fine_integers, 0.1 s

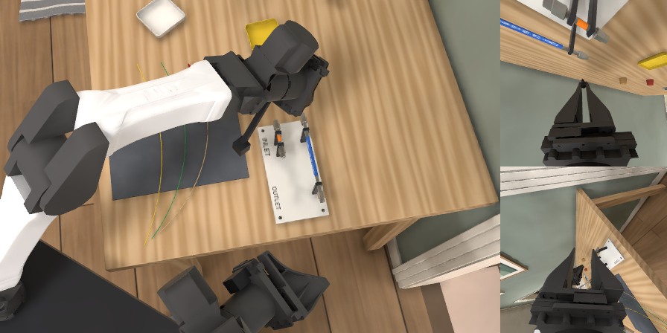R 310 -122 171, 86 -26 -43, -32 38 -87, 30. L 599 38 119, 65 -29 -70, 26 95 -15, 8. Camera 201 -80 912, 29 17 -94, 49 -87 -1
31000,-12200,17121,-10389,19002,-9672,3026,59860,3802,11907,2354,23581,-3111,805

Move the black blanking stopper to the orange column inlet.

31022,-12196,17127,-10391,18998,-9697,2995,59971,5932,10660,-1374,24718,-2743,310
